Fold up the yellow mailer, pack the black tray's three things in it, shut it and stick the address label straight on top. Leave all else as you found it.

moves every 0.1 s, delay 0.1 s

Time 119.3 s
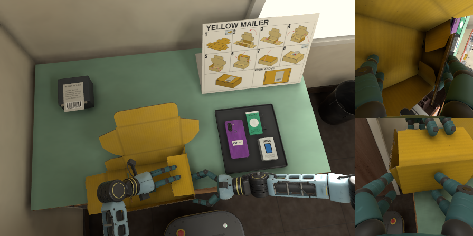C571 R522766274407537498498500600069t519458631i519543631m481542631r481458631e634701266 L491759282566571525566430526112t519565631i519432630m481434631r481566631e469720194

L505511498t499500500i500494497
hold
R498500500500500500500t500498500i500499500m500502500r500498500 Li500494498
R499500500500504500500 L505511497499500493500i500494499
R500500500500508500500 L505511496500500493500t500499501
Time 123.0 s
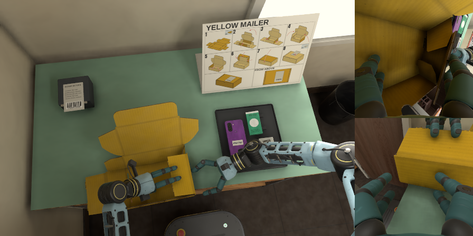C571 R526766281416537460457499590074t519454631i519544632m481545631r481455631e619689283 L491760282565572525567430525112t519566631i519433631m481434631r481566631e469720193

R492501505500500499500i500505501
R490501512499503499500
R487501516499507499500i500509500
R485501515499512499500i500514499
R484500510500517499500i500518499 Li500501501
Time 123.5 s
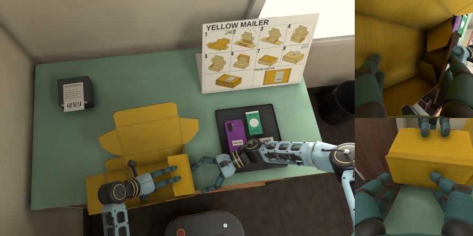C571 R524766286413537467465500593065t519453631i519534632m481547631r481453631e619690283 L491760282565572526567430525112t519566631i519434631m481435631r481566631e469720193

R486500507500521499500i500522498
R489500508500521499500i500525498 Lt499496501m500497499
R491500514500517499500i500526497
R493500521500511499500i500513498
R490500529t500507501i500496500
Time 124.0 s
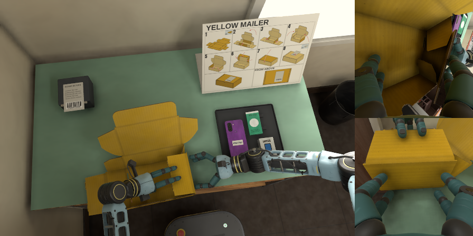C571 R522766290408537488487500599095t518445630i519557630m481547631r481453631e625694278 L491760282565572526567430525112t519566631i519434631m481435631r481566631e469720193

R488500535t500510502i500490501 Lt500497501i500502501m500497499
R487500538t500512502i500490501
R487500537t501512502i500494501
R486501529500497499500t501513502 Lt500498501
R486501520500491499500t501512502 Lm500496499
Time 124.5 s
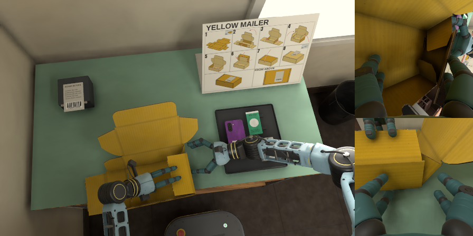C571 R520766304408537490489500599083t518449630i519548631m481547631r481453631e618693281 L491760282565572525567430525112t519566631i519434631m481435631r481566631e469720193

R485501512500485499500t501511501
R485501507500482499500t501510501
R487500500500484499500t502509501 Lm500496498
R490500494500489499500 Lm500495498
R494500486500494499500 Li500501500
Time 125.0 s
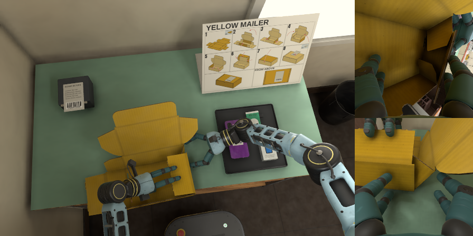C571 R516766306413537467465500594075t518457632i519548631m481547631r481453631e600693284 L491760282565572525567430525112t519566631i519434631m481435632r481566631e469720193

R496500479t501504500 Lm500495497
R497500476t501500500 Lm500495497
R497500476t501495500 Lm500495497
R496500478t501491501i500498500 Lm500495498
R496500480t501490501i500497500 Lt500497501
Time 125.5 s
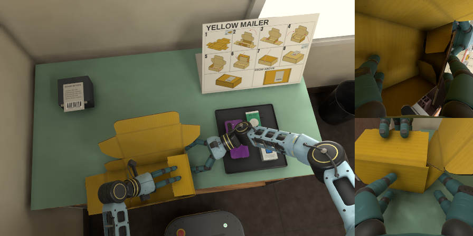C571 R517766300414537465463500593070t519463631i519549631m481547631r481453631e605691284 L491760282565572525567430526112t518566631i519434631m481434631r481566631e469720193

R495500485t501490500
Rt501491500i500496500
Rt501493499 Lt500498501
Ri500494501
Ri500493501 Lt500499501i500501501
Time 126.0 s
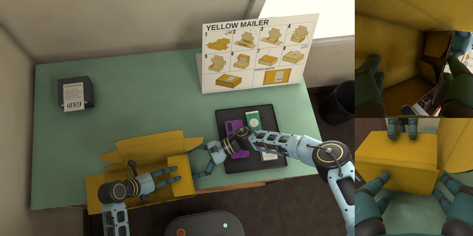C571 R517766297414537465463500593084t519451631i519550630m481547631r481453631e608691284 L491760281565572525567430526112t518565631i519434631m481434631r481566631e469720193

hold
R496501495t500500501i500492501 Lt501499501
R497501494t500501501i500492501 Li500500501m500494498
R497501492t500502501
R496501491i500493501m500498500r500503500 L505511499
